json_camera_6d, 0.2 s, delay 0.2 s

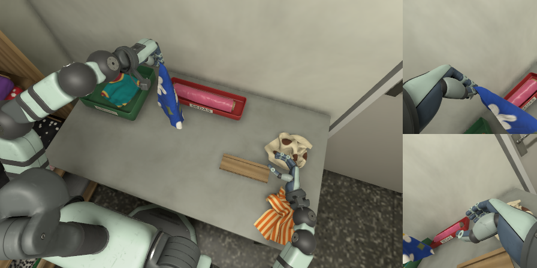R 254 93 822, -77 -58 27, 64 -70 32, 39, tips 12 14 105, 18 66 105, 3 66 106, -10 65 102. L -122 -211 696, 27 14 95, -39 92 -2, 0, tips 10 -36 105, 17 -42 105, 3 -42 106, -11 -39 102. Base. Camera 957, -1 -41 -91
{"right": {"position": [0.254, 0.093, 0.822], "rotation": [-0.006, -0.424, -0.906, 0.638, -0.699, 0.323], "gripper": 0.039, "thumb": [0.012, 0.014, 0.105], "index": [0.018, 0.066, 0.105], "middle": [0.003, 0.066, 0.106], "ring": [-0.010, 0.065, 0.102]}, "left": {"position": [-0.122, -0.211, 0.696], "rotation": [0.880, 0.364, -0.306, -0.388, 0.921, -0.021], "gripper": 0.000, "thumb": [0.010, -0.036, 0.105], "index": [0.017, -0.042, 0.105], "middle": [0.003, -0.042, 0.106], "ring": [-0.011, -0.039, 0.102]}, "base": [0.000, 0.000, 0.000]}

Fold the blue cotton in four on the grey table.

{"right": {"position": [0.254, 0.093, 0.822], "rotation": [-0.006, -0.424, -0.906, 0.639, -0.698, 0.323], "gripper": 0.039, "thumb": [0.012, 0.014, 0.105], "index": [0.018, 0.066, 0.105], "middle": [0.003, 0.066, 0.106], "ring": [-0.010, 0.066, 0.102]}, "left": {"position": [-0.127, -0.215, 0.699], "rotation": [0.871, 0.131, -0.474, -0.201, 0.974, -0.100], "gripper": 0.000, "thumb": [0.015, -0.055, 0.097], "index": [0.016, -0.029, 0.100], "middle": [0.004, -0.037, 0.103], "ring": [-0.011, -0.039, 0.102]}, "base": [0.000, 0.000, 0.000]}
